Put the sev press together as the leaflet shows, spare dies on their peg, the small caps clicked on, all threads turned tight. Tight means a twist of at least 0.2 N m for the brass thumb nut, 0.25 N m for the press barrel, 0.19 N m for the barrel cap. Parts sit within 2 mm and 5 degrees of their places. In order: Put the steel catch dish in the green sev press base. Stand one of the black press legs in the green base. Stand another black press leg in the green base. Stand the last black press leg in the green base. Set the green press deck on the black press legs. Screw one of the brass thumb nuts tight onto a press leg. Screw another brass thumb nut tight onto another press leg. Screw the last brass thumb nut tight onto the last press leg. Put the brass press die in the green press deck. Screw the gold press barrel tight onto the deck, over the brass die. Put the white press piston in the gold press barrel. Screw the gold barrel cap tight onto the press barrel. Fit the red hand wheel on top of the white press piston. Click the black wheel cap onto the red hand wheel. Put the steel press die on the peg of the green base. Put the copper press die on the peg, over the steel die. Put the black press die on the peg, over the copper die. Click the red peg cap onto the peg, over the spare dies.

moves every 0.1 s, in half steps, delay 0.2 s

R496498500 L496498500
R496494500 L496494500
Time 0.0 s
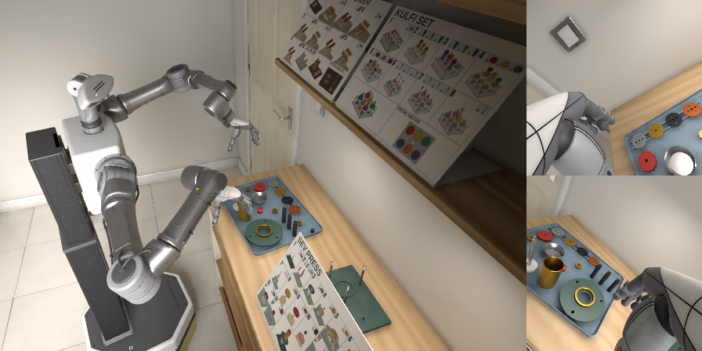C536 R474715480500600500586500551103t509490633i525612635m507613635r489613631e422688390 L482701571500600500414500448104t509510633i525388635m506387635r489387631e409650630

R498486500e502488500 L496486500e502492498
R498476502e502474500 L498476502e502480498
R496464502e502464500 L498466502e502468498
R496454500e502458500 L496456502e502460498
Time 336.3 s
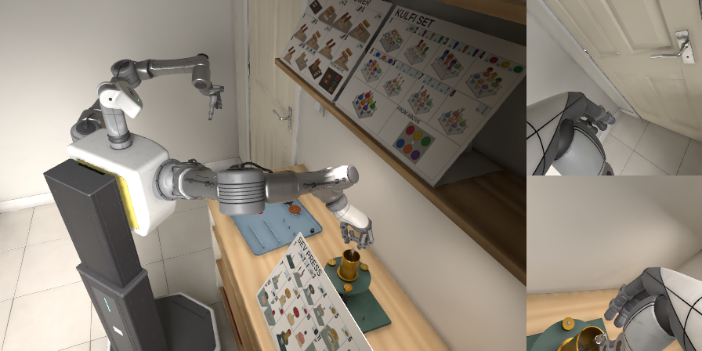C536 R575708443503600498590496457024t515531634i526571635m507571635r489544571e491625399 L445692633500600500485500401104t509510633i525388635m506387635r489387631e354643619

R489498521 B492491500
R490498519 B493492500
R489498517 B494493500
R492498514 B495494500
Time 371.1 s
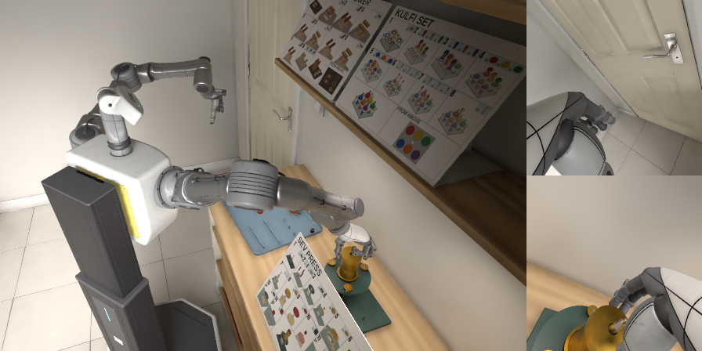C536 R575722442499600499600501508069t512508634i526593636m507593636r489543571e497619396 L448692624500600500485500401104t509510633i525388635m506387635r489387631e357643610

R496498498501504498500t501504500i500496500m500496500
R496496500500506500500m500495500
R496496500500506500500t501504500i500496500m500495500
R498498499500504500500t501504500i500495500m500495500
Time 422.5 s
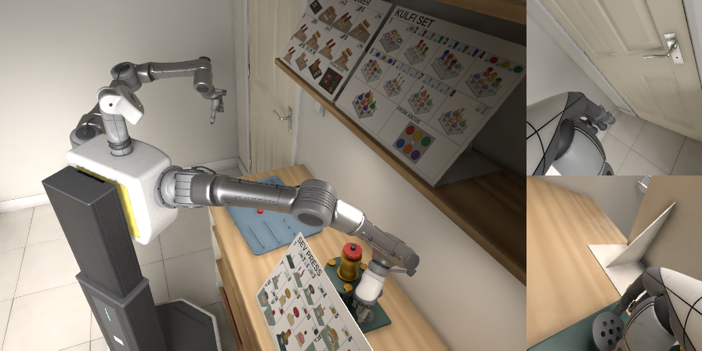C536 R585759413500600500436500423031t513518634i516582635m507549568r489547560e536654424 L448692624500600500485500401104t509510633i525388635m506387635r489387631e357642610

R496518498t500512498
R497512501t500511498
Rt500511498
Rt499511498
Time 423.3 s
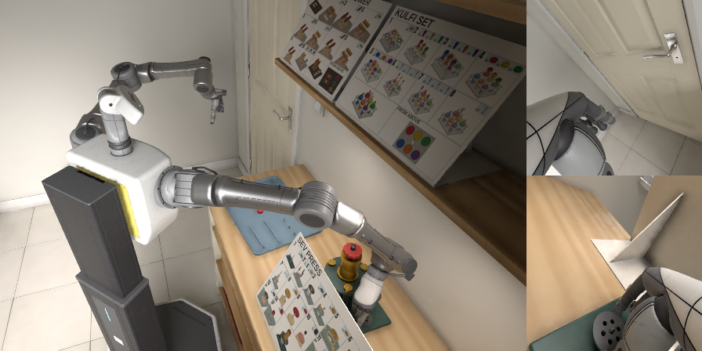C536 R586764413500600500436500423030t513519634i516583635m507549568r489547560e537657426 L448692624500600500485500401104t509510633i525388635m506387635r489387631e357642610

Rt500499500
Rt500499500
Rt500499500i500501500
Rt500497500i500502500
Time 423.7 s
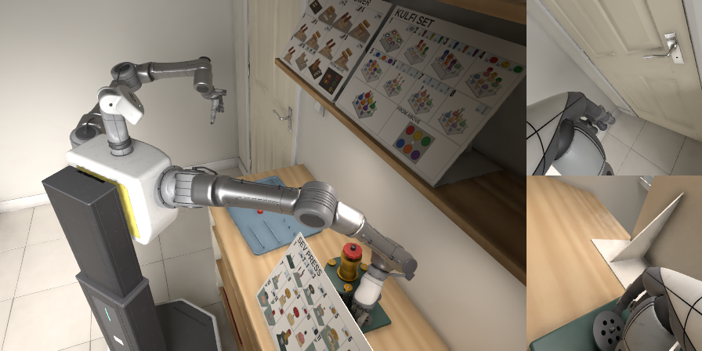C536 R586764413500600500436500423033t513517634i516585635m507549568r489547560e537657426 L449692624500600500485500401104t509510633i525388635m506387635r489387631e357642610

Rm500499504r500498504
Rm500498507r500499505
Rm500498508r500499506
R496496498m500500507r500499506
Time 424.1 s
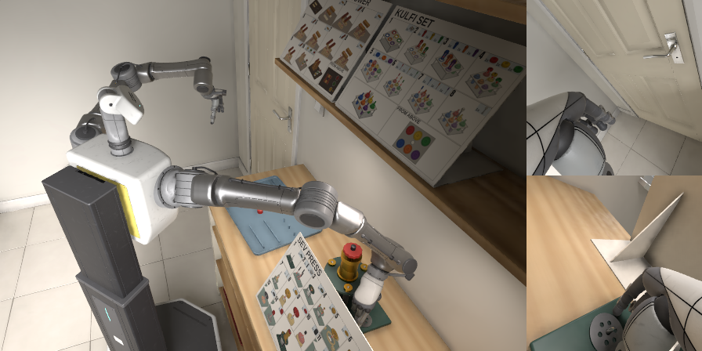C536 R586764413500600500436500423036t513515634i516587635m507548570r489546562e537657426 L448692624500600500485500401104t509510633i525388635m506387635r489387631e357642610

R496492498m500501505
R498488499r500498504
R498482499m500500502
R497478501
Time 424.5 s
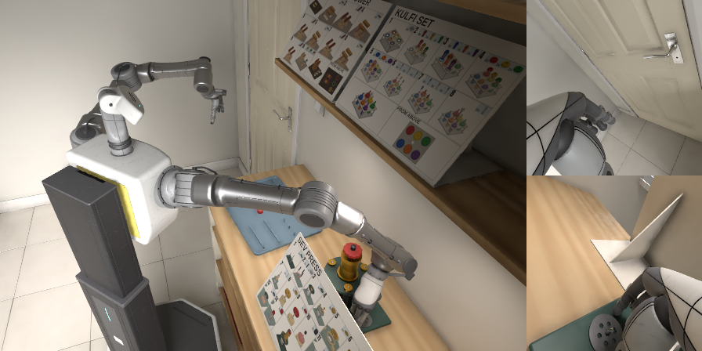C536 R586763413500600500436500423036t513514634i516587635m507547579r489545569e537657425 L449692624500600500485500401104t509510633i525388635m506387635r489387631e357642610

R496484500
hold
hold
hold
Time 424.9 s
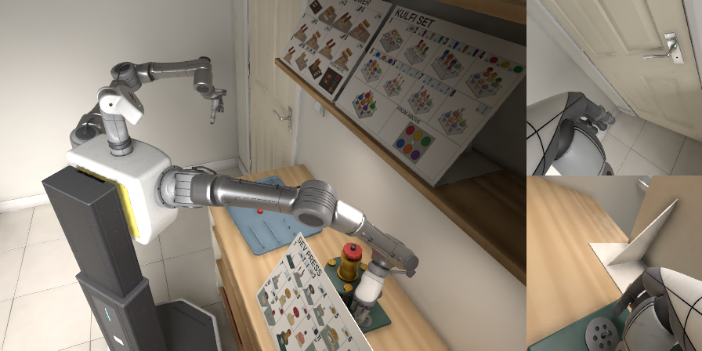C536 R586760413500600500436500423036t513514634i516587635m507547580r489543571e536655424 L448692624500600500485500401104t509510633i525388635m506387635r489387631e357642610

R498470499t500499500i501502500
R497440501
R496410500
R495394502
R494382503
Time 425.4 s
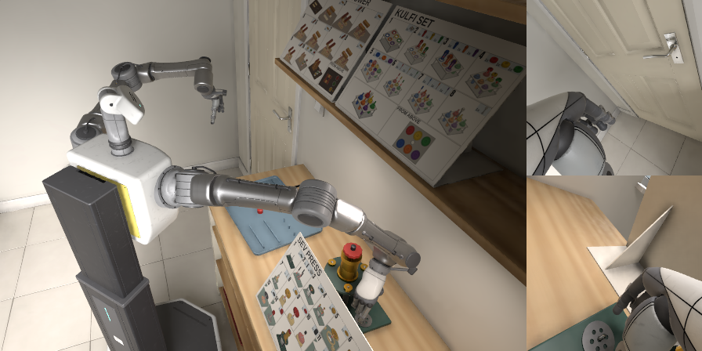C536 R586755413500600500436500423037t513514634i517588635m507547580r489543571e535652422 L449692624500600500485500401104t509510633i525388635m506387635r489387631e357642610

R492382507
R484384512499498502500
R479386518
R470390531500498500500
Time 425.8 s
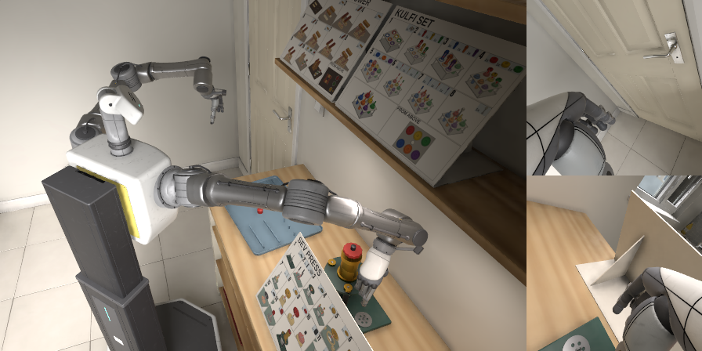C536 R585732414500600500437500423038t513513634i517589635m507547580r489543571e528644412 L448692624500600500485500401104t509510633i525388635m506387635r489387631e357642610

R459402544500498500500
R443428560
R432456577501498503500
R431486590501496503500
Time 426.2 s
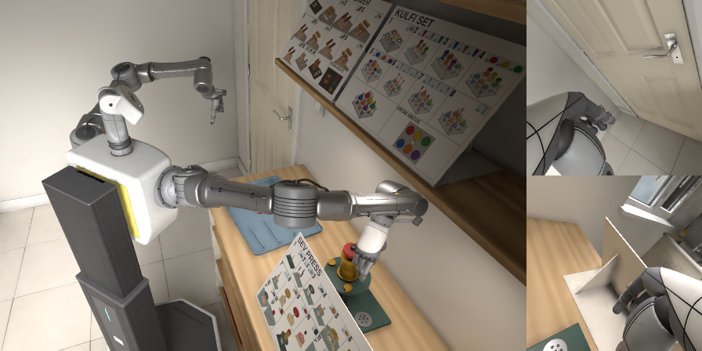C536 R580711420501600500438501422038t513513634i517589635m507547580r489543571e521639405 L448692624500600500485500401104t509510633i525388635m506387635r489387631e357643610

R437508598501496503500
R444522601501496503500
R449528604501496503500
R454532607
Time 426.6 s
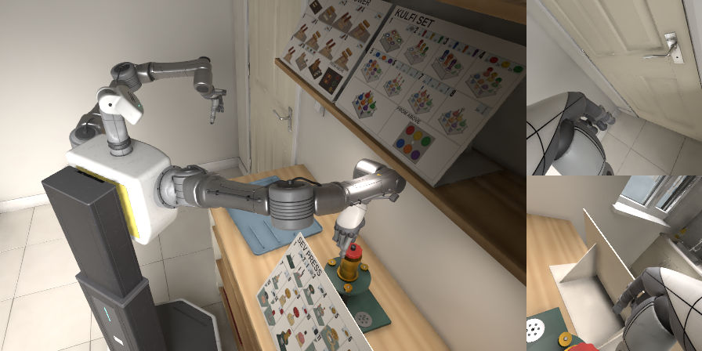C536 R567706437501600500440501420038t513513634i517589635m507547580r489543571e520638404 L448692624500600500485500401104t509510633i525388635m506387635r489387631e357643610

R460536608501496503500
R464538610
R465538608501496503500
R468540607502496501500
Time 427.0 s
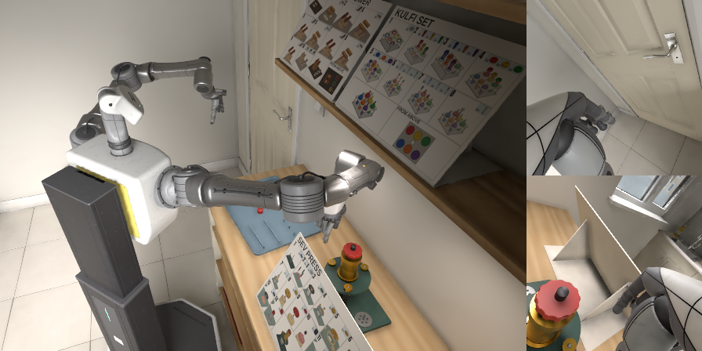C536 R558713459501600499442500419038t513513634i517589635m507547580r489543571e527641414 L449692624500600500485500401104t509510633i525388635m506387635r489387631e357642609

R470540607502496501500
R470542607504496502500e539528593
R472542608502496501500e534530598
R475542607503496499500e529532599
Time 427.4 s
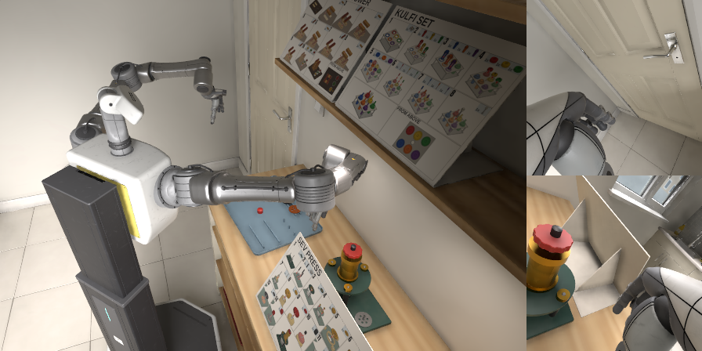C536 R552721481500600499444499417038t513513634i517589635m507547580r489543571e537647430 L449692624500600500485500401104t509510633i525388635m506387635r489387631e357642609

R475542607503496499500e523534605
R476542605e517534604
R476542605503496499500e511542606
R474542604e505546605
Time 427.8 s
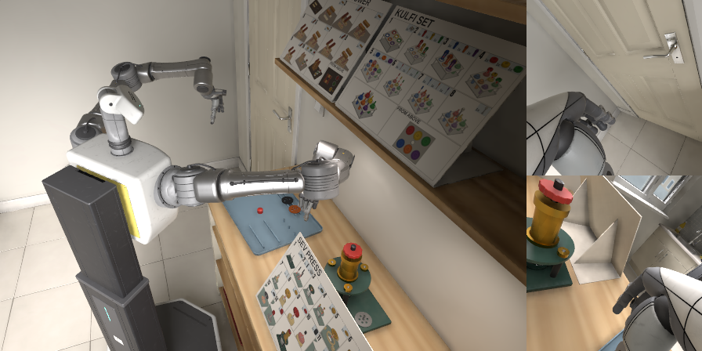C536 R548731503500600499446499416038t513513634i517589635m507547580r489543571e543653450 L449692624500600500485500401104t509510633i525388635m506387635r489387631e357642609

R476544605e498548610
R475544607501498498500e490546612
R476546605501496498500e482544615
R476554596
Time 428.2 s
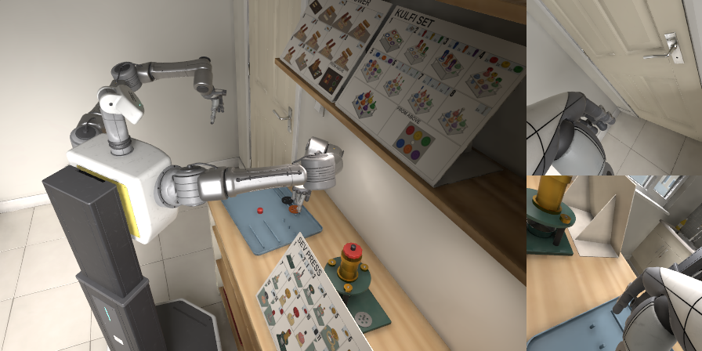C536 R543740524499600500448499415038t513513634i517589635m507547580r489543571e544661471 L449692624500600500485500401104t509510633i525388635m506387635r489387631e357642609

R481564583
R486566552503500499500
R492556523
R498534504
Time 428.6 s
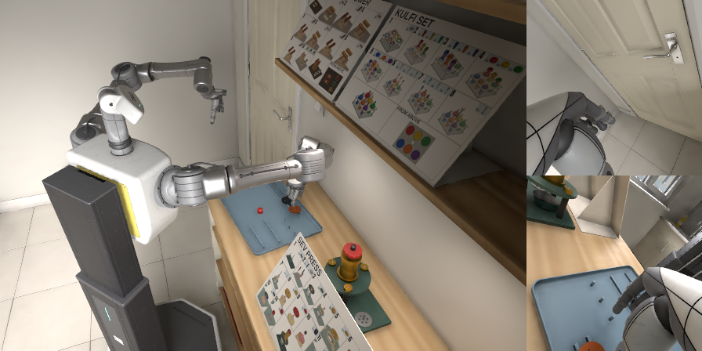C536 R539751545499600499449499414038t513513634i517589635m507547580r489543571e540671492 L448692624500600500485500401104t509510633i525388635m506387635r489387631e357642609

hold
hold
hold
hold
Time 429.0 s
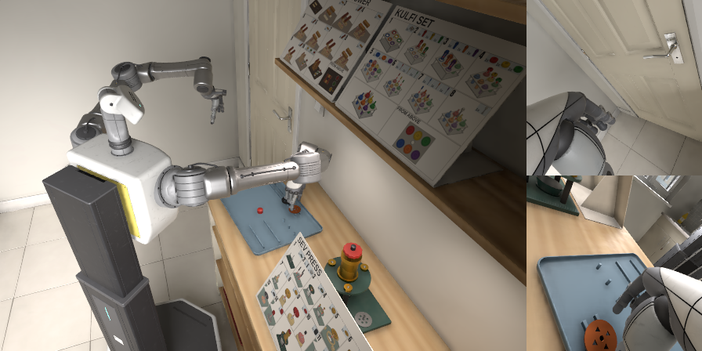C536 R539759548499600500449499414038t513513634i517589635m507547580r489543571e538676496 L449692624500600500485500401104t509510633i525388635m506387635r489387631e357642609

hold
R494518499
R492536498500502500500
R494540499
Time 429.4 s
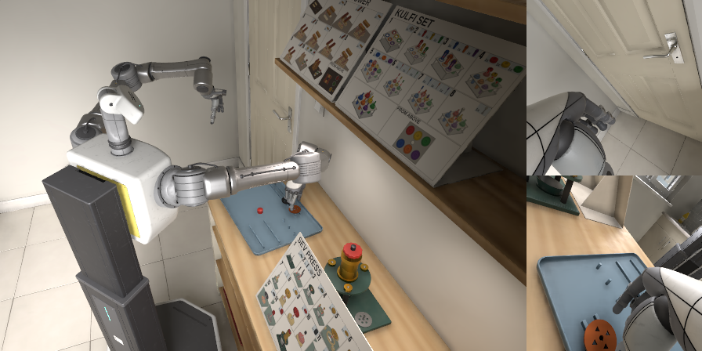C536 R539759548500600500449500414038t513513634i517589635m507547580r489543571e538676496 L448692624500600500485500401104t509510633i525388635m506387635r489387631e357642609

R498528499
R496514498501500498500
R496504498
Ri499500500
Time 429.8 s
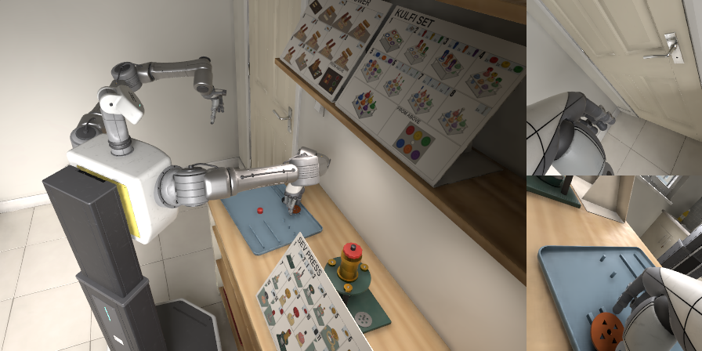C536 R538767548499600500448499414038t513513634i517589635m507547580r489543571e537680497 L449692624500600500485500401104t509510633i525388635m506387635r489387631e357642609

hold
hold
R496502500
R496504500
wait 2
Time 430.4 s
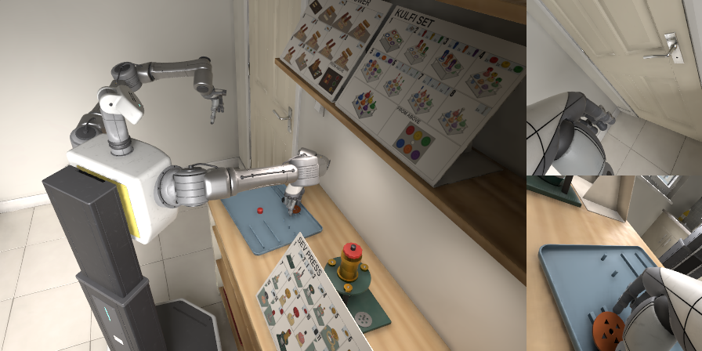C536 R538767548500600500449500414038t512513634i516588635m507547580r489543571e537681497 L448692624500600500485500401104t509510633i525388635m506387635r489387631e357642609

Ri499501500
Rt500500501
Ri500498500
Rt500503500i500495500
Rt500502500
hold
R498504499t500502500i500495500
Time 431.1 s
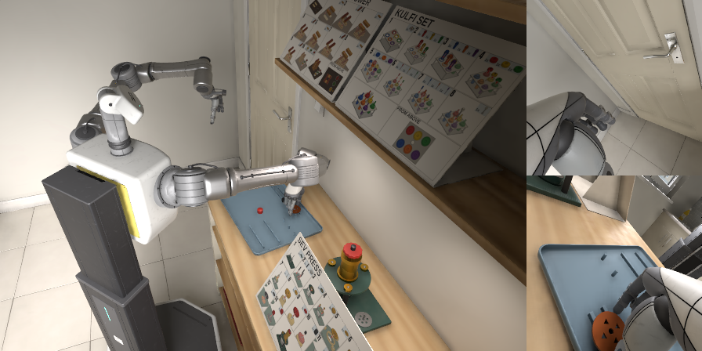C536 R538767548500600500448500414037t513514634i516588635m507547580r489543571e537681497 L448692624500600500485500401104t509510633i525388635m506387635r489387631e357642609

Ri500495500
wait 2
Ri501495500
Rt501503500
hold
Ri500495500
Rt500503500
hold
Rt501503500i501495500
Ri501499500
Rt501504500
Rt500502500i501496500
Rt500506499i501491499m500500498r500500498
Rt500510499i501486499m500500496r500500497
R498500499t500510499r500500497
